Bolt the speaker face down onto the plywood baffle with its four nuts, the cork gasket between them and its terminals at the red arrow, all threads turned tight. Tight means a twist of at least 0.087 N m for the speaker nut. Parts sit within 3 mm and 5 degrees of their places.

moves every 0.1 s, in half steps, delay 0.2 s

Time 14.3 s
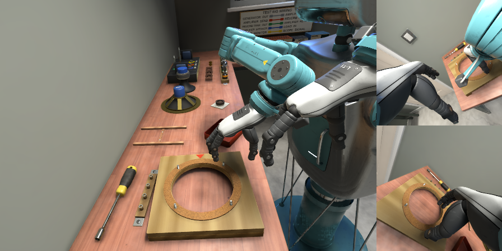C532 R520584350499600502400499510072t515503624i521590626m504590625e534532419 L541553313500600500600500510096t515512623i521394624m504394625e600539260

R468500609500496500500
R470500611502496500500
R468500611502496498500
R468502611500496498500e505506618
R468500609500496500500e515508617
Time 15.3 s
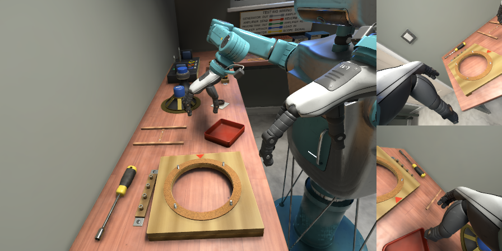C532 R504582407499600501400499502072t515503624i521590626m504590625e532534480 L541553313500600500600500510096t515512623i521394624m504394625e600539260

R468500609500496500500
R468500609500496500500
R468500611500496500500
R470500611500496500500
R470500609500496500500
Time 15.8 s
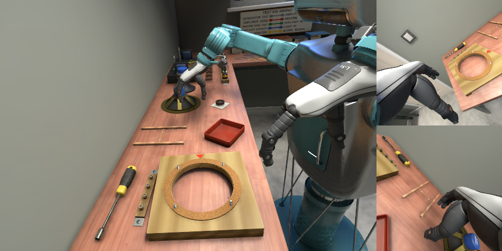C532 R496582436499600501400499498072t515503624i521590626m504590625e546542505 L541553313500600500600500510096t515512623i521394624m504394625e600539260

R468500609500496500500
R468500609500496500500
R468500611500496500500
R470500609500496500500
R472502604
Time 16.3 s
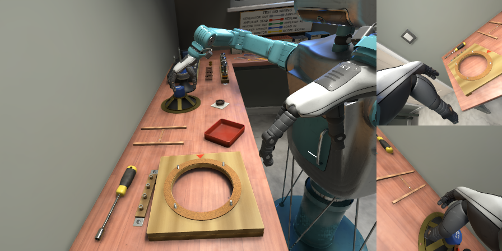C532 R488582465500600500400500494072t515503624i521590626m504590625e562549518 L541553313500600500600500510096t515512623i521394624m504394625e600539260

R473506594502496500500
R479512570
R487518541
R495514518
R500506506500500500500
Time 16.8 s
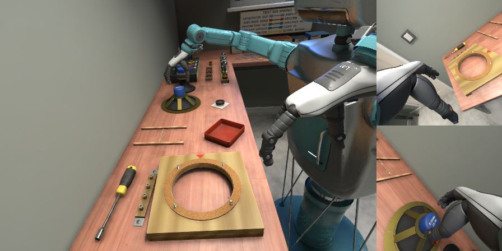C532 R481583490500600500400500491072t515503624i521590626m504590625e569552522 L541553313500600500600500510096t515512623i521394624m504394625e600539260

hold
R500500498
hold
R500508498
R500522500
R500538500
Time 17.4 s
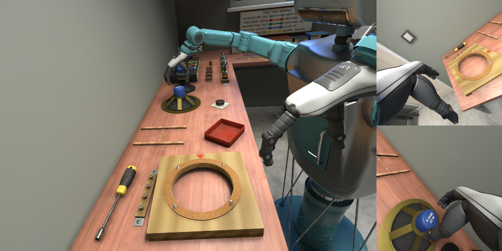C532 R480585492500600500400500491072t515503624i521590626m504590625e569553522 L541553313500600500600500510096t515512623i521394624m504394625e600539260

R500552500
R500554500
R500544500
R500528500
hold
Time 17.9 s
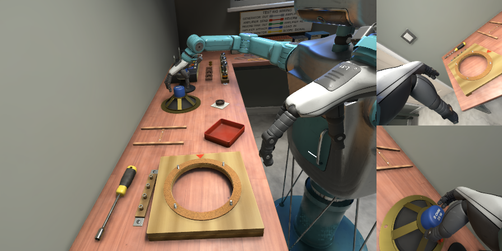C532 R480595492500600500400500491072t515503624i521590626m504590625e571555523 L541553313500600500600500510096t515512623i521394624m504394625e600539260

hold
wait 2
Rt500504500i500498500m500497500
Rt500506500i500496500m500495500
Ri500496500m500495500
Rt500505500i500496500m500495500
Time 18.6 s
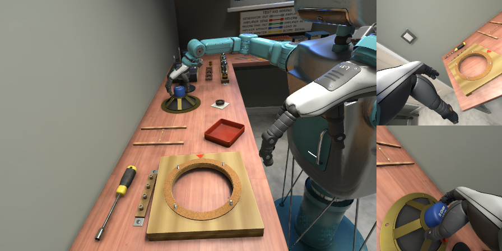C532 R480599492500600500400500491071t515504624i521590626m504590625e571556523 L541553313500600500600500510096t515512623i521394624m504394625e600539260

Rt500505500i500496500m500495500
Ri500495500m500495500
Rt500504500i500496500m500495500
Rt500504500i500495500m500495500
Rt500499500i500495500m500495500
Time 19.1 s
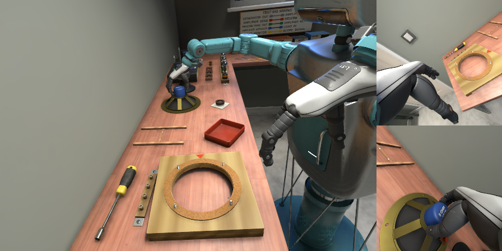C532 R480599492500600500400500491055t515512624i521583626m504581625e571556523 L541553313500600500600500510096t515512623i521394624m504394625e600539260

Ri500495500m500500499
Rt501515498i500492499m500496499
Rt502532494i500483497m500491498
Rt504543487i499475494m500486497
Ri499475493
Rt504542486i499472492m501484496
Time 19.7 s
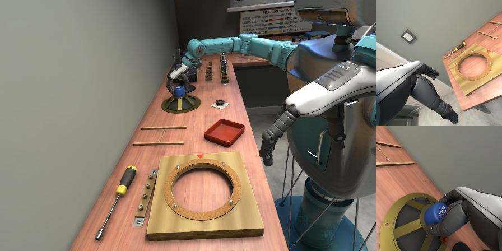C532 R480599492500600500400500491047t515515624i521577626m504577625e571556523 L541553313500600500600500510096t515512623i521394624m504394625e600539260

hold
R500498500
R500488500
R500476500e500486502
R500456500e498484498
R500440498
R501428486
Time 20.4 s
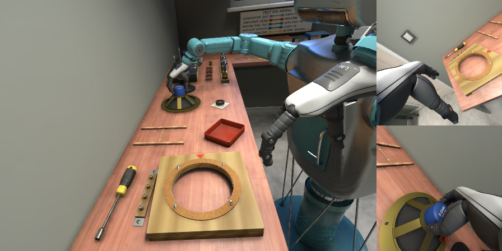C532 R480597492501600500400501491046t515516624i522577625m504577625e571555523 L541554313500600500600500510096t515512623i521394624m504394625e600539260

R504426470
R507444437
R513472409
R514490393
R516496389e456482475
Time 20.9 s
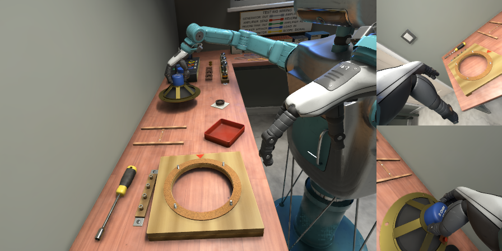C532 R481581485500600500400500491046t515516624i522577625m504577625e567551521 L541553313500600500600500510096t515512623i521394624m504394625e600539260

R516498389e454480471
R516498389500498500500e449476464
R514498389e445478458
R516498389e442476450
R516500390e442478444
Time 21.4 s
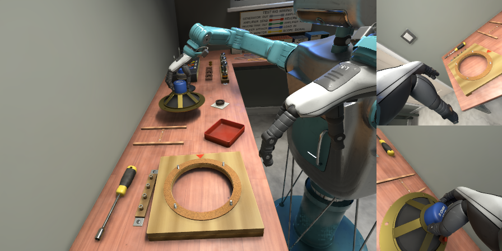C532 R485580457500600500400500490046t515516624i522577625m504577625e556546514 L541553313500600500600500510096t515512623i521394624m504394625e600539260

R516498390e441476434
R516498390e443480430
R514498389e446476424
R514498389
R516496389
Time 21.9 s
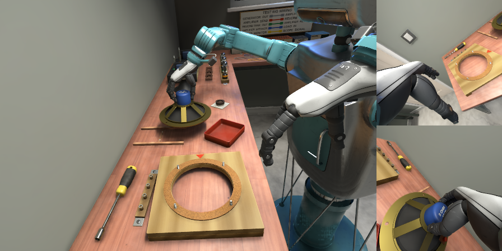C532 R489580428500600501401500490046t515516624i522577625m504577625e540541498 L541553313500600500600500510096t515512623i521394624m504394625e600539260

R516496390
R516498390498498500500
R514498391e474486400
R514498391e482484395
R516498390e488490393
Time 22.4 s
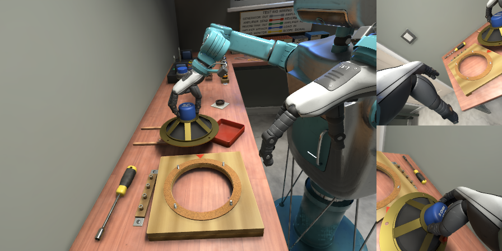C532 R493580399500600500401500490046t515516624i522577625m504577625e528536474 L541553313500600500600500510096t515512623i521394624m504394625e599539260

R516500390e496492390
R514498391t505542486i498472492
R516496394
R515498403
R511498413
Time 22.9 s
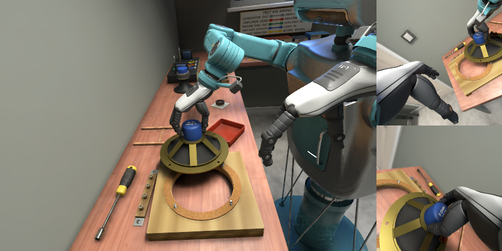C532 R496580370501600500401501489046t516516624i522577625m504577625e526534446 L541553313500600500600500510096t515512623i521394624m504394625e600539260

R509500429
R508504443
R505508462
R504512478
hold
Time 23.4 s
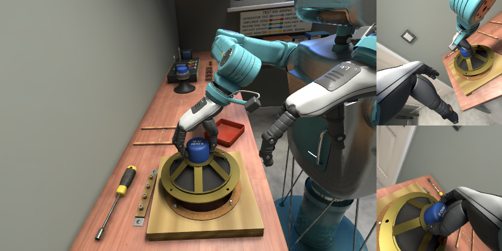C532 R499581349501600500401501489046t517516625i521577625m504576625e530536425 L541554313500600500600500510096t515512623i521394624m504394625e600539260

hold
Rt502542485
R500498500
hold
R500502500502498500500
R500506500502496500500t501542486e500498502
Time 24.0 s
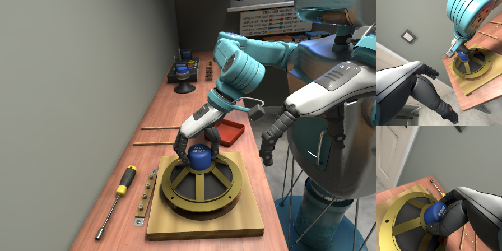C532 R500582346500600500401500489046t517516624i521577625m504576625e531537422 L541553313500600500600500510096t515512623i521394624m504394625e600539260

R500508500502494500500e500496500
R500508500502492500500
R500508502502492500500
R500510502502496500500
R498508500
